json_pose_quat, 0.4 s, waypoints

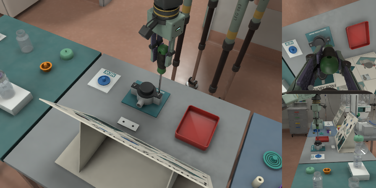R 656 201 224, -2 2 -100, -3 100 2, 31. Camera 1087 562 734, -44 -46 -77, -74 68 2
{"arm": {"position": [0.656, 0.201, 0.224], "rotation": [0.009, 0.016, -1.000, -0.011], "gripper": 0.031}}

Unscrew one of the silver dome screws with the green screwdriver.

{"arm": {"position": [0.656, 0.199, 0.224], "rotation": [0.006, -0.438, -0.899, -0.011], "gripper": 0.021}}
